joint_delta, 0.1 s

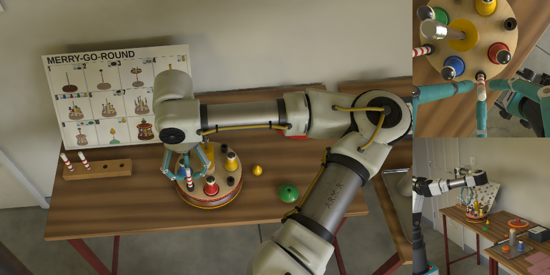R joints 115 52 -96 135 104 -89 -94, 452 -156 149, -1 -1 -100, -100 7 1, 24, tips 0 -18 199, 16 9 199, -16 9 199. Torso joints 261. Base. Camera -40 -152 979, 58 -7 -81, -18 -98 -4

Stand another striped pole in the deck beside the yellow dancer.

R528493527483547474495501t500499500i500500500m500500500 B500500500
